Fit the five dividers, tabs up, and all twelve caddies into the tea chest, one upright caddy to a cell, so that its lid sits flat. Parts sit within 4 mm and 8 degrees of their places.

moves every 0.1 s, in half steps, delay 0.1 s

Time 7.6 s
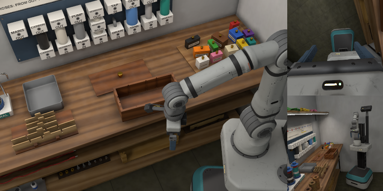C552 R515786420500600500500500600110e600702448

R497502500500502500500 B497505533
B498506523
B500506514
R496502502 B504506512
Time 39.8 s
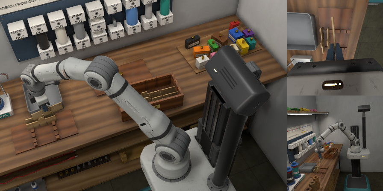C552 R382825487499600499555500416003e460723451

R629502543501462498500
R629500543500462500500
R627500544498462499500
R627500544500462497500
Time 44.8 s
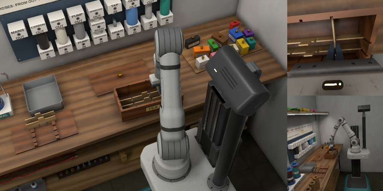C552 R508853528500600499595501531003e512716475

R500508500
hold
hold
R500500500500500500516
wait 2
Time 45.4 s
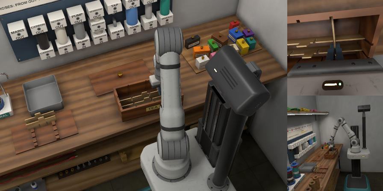C552 R508854528500600499595501531003e512717477

hold
hold
R500500500
R500486500
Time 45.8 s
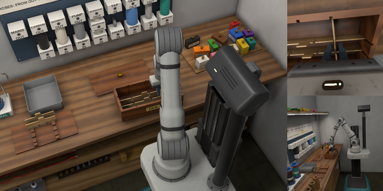C552 R508854528500600499595501531019e512717477

R500462500
R497436497
R491420498500496500500
R466426490500488500500
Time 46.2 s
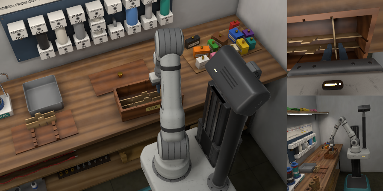C552 R507845528500600499595501532019e512712468

R429448479500476500500
R397472471500466500500
R379488467500462500500
R376498464500460500500
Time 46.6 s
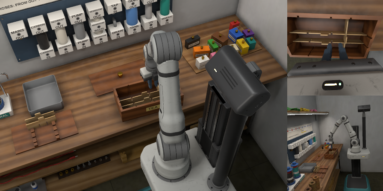C552 R491835524500600500587500549019e506709460

R373502464499458502500
R372502463499458502500
R372502463499458502500
R371502465500458500500
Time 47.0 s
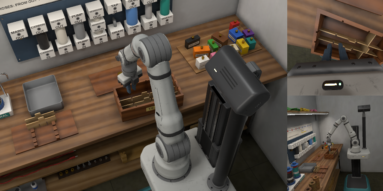C552 R465835516501600500569500572019e495710458

R372504466500458500500
R371504465499458502500
R372502463499458502500
R371502465500458503500
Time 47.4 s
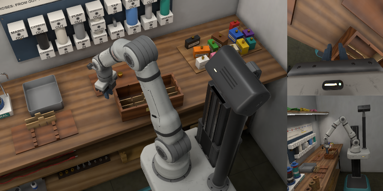C552 R438835509501600499544500590019e483714458

R372502466499458502500
R372502466499458502500
R372502466500458500500
R372502463502458501500
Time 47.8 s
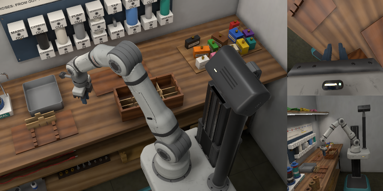C552 R411836502501600500515500599019e468720458

R372502463500458503500
R373502464499458502500
R374502467499458502500
R381506468500462500500
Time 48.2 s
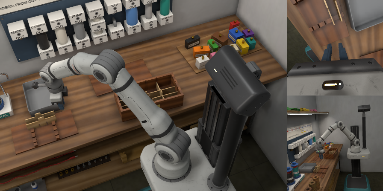C552 R385836494501600500484500599019e453731456

R394510471500466500500
R421520479500474503500
R455534488500486503500
R484536497
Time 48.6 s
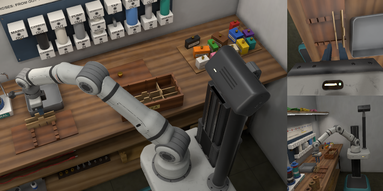C552 R365839489501600500463500593019e442742455

R497528500500498500500
R500516500
hold
hold
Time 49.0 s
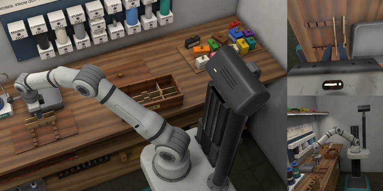C552 R364844489501600500461500592019e441744456

hold
hold
hold
R502516501
R502532501
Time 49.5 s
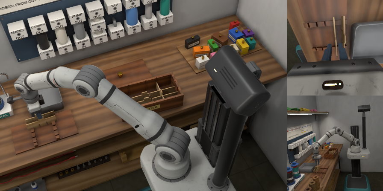C552 R364845489501600500462500592019e440744456

R502538501
R499532502
R500528500
R500528500
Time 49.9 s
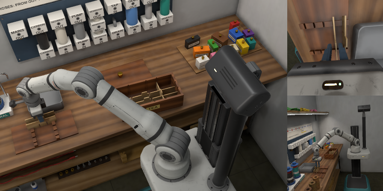C552 R364853489501600500462500592019e438748457

R500518500
R500506500500500500481
hold
R500498500
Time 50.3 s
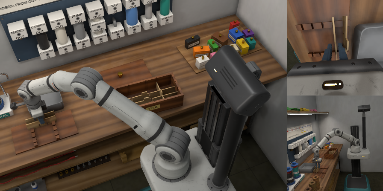C552 R364855489501600500462500592013e438749457

hold
R500496500
R500480500
R500460500
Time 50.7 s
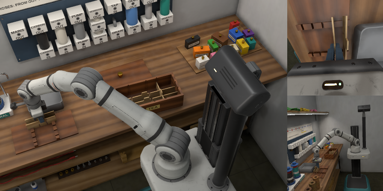C552 R364854489501600500462500592003e438748457

R500436500
R503420500
R512408502500504500500
R525408505500510500500
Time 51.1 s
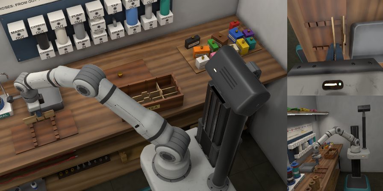C552 R364838489501600500462500593003e443741455

R554424514500522500500
R583444523500536500500
R608468530500546500500
R619488532498552499500
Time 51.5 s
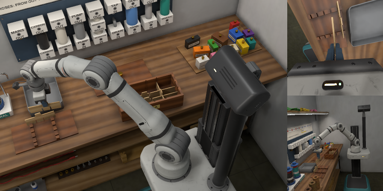C552 R380826493500600500485500599003e456728454

R622500532498554499500
R622500532500554500500
R622500532501552498500
R622500532500552497500
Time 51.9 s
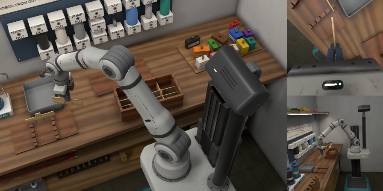C552 R406825500500600500524500597003e472717454

R622502532498554499500
R624500533500554500500
R622500532501552498500
R622500532501552498500
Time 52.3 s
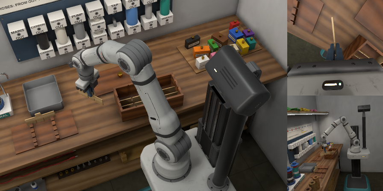C552 R432825506500600500559500581003e486711454

R621500533498554499500
R621500533500554500500
R616502532501550498500
R611504530501548498500
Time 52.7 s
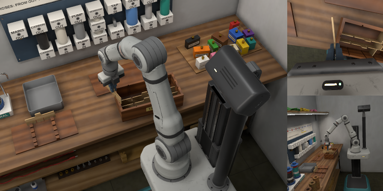C552 R457826513499600499585501552003e497708452

R592510525500540497500
R570518519500530497500
R537524512501516498500
R513526506500506500500
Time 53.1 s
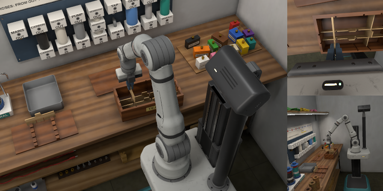C552 R472829517500600500595500532003e502707454

R502520501
R499514502
R498508499
hold
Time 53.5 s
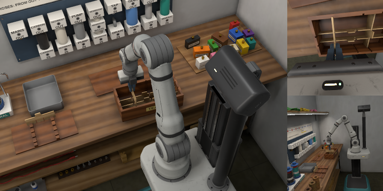C552 R472832517500600499595500531003e501708456

hold
hold
R500502500
R500506500
R500510500
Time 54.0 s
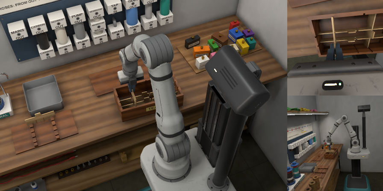C552 R472833517500600499595500532003e501708457

R500510500
R500510500
R500510500
R500510500
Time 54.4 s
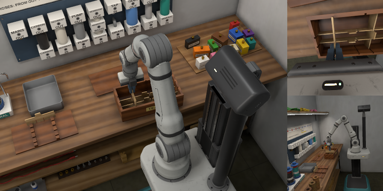C552 R472835517500600499595500532003e500709458

hold
hold
hold
R500506500
R500516500
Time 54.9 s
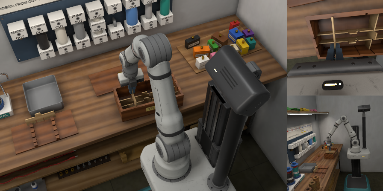C552 R472836517500600499595500532003e500709459

R500526500
R499532502
R499530502
R500526500
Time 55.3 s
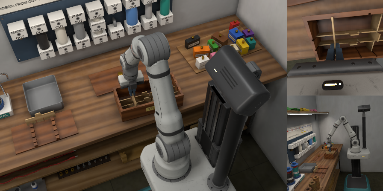C552 R472842517500600499595500532003e498711463

R500522500
R500524500
R500524500
R500524500
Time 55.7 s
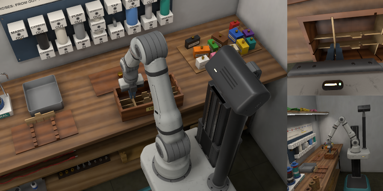C552 R472846517500600499595500532003e496713466

R500526500
R500528500
R500524500
R500516500
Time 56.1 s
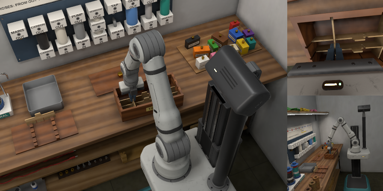C552 R472853517500600499595500532003e494716471

hold
R500502500
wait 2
R500500500500500500516
hold
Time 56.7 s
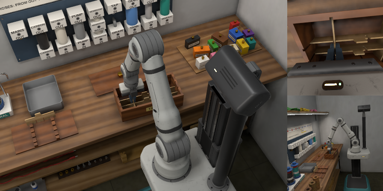C552 R472854517500600499595500531003e494716471

hold
hold
hold
hold
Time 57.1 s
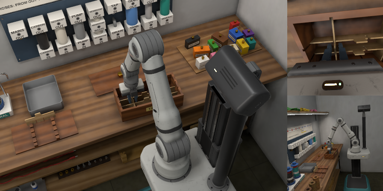C552 R472854517500600499595500532019e494716471

R500486500
R500464500
R498440499
R494422498500502500500
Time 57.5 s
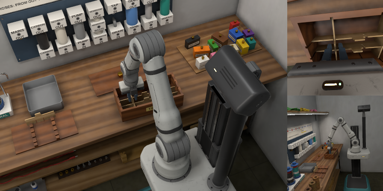C552 R472847517500600499595500531019e496713466

R470426493500512500500
R433444486500526500500
R402468480500536500500
R384488476500542500500
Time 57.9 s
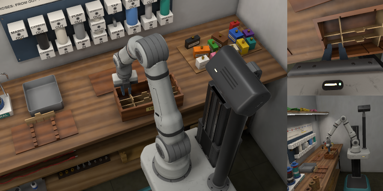C552 R460835514500600500599500516019e495710458

R377498475500546500500
R374502476500548500500
R374502476499548502500
R374502476499548502500
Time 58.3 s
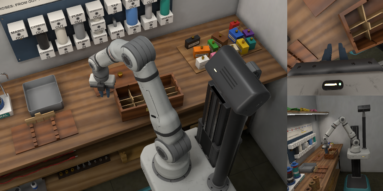C552 R434835509501600500598499482019e482714459

R374502476499548502500
R373502474500548503500
R373502474502548501500
R374502476500548500500
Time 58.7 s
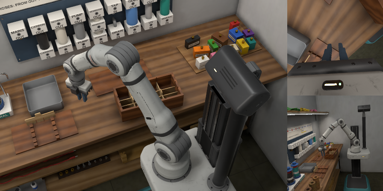C552 R408835504500600500586499449019e468721459

R374504476499548502500
R374502476500548503500
R376502474500546503500
R377502475500546500500
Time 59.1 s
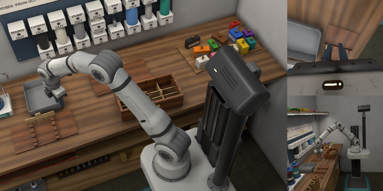C552 R381836499500600500564499423019e453732459

R386506477500544500500
R399512481500540503500
R425522487500528503500
R461532493499516502500
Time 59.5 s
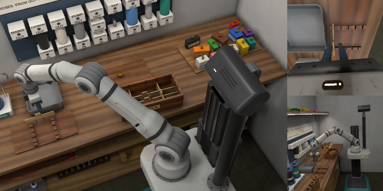C552 R360839495500600499541499409019e440747459

R486536498
R497526500
R500516500
hold
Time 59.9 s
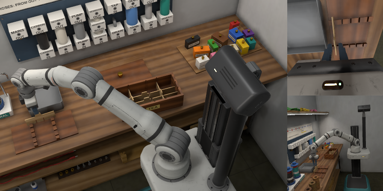C552 R358844495500600499538499408019e438751460

hold
hold
hold
R500516500
R501532498
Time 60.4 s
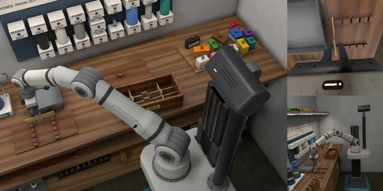C552 R358845495500600499538499408019e437751460

R501538498
R500532500
R500530500
R499528502
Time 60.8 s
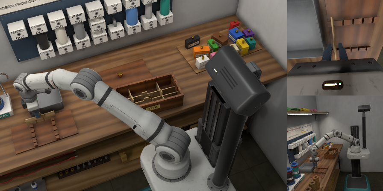C552 R359853495500600499538499408019e436754460

R500516500
R500504500500500500481
hold
R500500500
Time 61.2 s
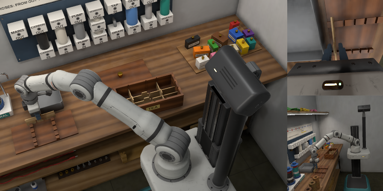C552 R358855495500600499538499408019e435755461

hold
hold
hold
R500496500
R500478500
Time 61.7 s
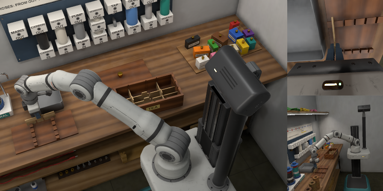C552 R359855495500600499538499408003e435755461

R502456501
R503430500
R504412501
R516402503500496500500
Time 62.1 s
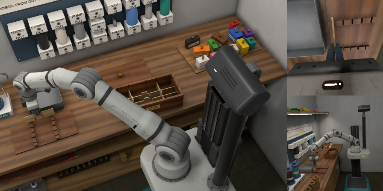C552 R359844495500600499538499408003e439749459

R533404507500490500500
R568426515500478500500
R601452522500468500500
R623478527500462497500
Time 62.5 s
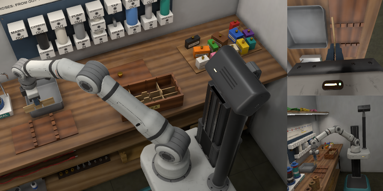C552 R369827497499600499549500413003e450734458

R632492530500458497500
R632502530501458498500
R635500529500458500500
R633500528500458500500
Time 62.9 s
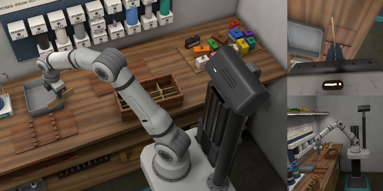C552 R392825502500600499569500428003e463724458

R632500530500458497500
R632500530500458497500
R632500530501458498500
R632500530500458500500
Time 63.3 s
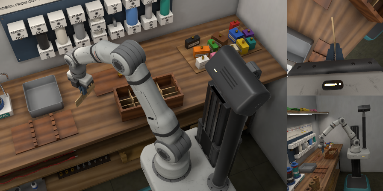C552 R424825509500600499590500456003e483713456

R632500530501458498500
R631500531500458497500
R632500532500458497500
R632500532500458500500
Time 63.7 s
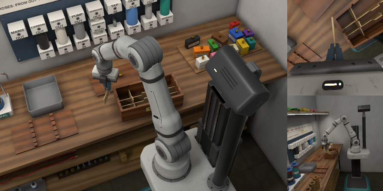C552 R452825514500600499599500485003e496708454

R632500530501458498500
R630500528501458498500
R623502530500460497500
R609508529500466497500
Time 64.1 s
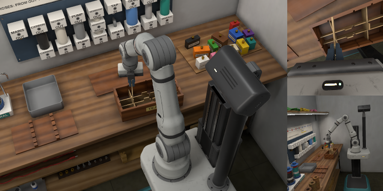C552 R479825520499600499599501515003e506707453

R589516522500472497500
R552524512501484498500
R518528507500494500500
R500524503
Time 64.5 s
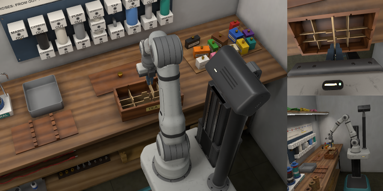C552 R495829523500600499595500531003e509707457

R499516502
R500508500
hold
hold
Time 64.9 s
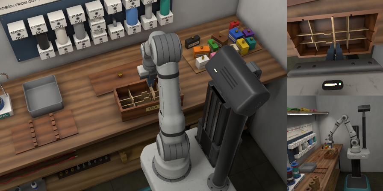C552 R495832524500600499595500531003e509708458

hold
R500502500
R499506502
R497510500
R497510500
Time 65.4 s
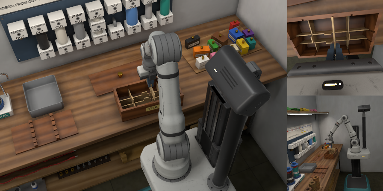C552 R494833524500600499595500531003e508708460

R500510500
R501510498
R500510500
R500504500
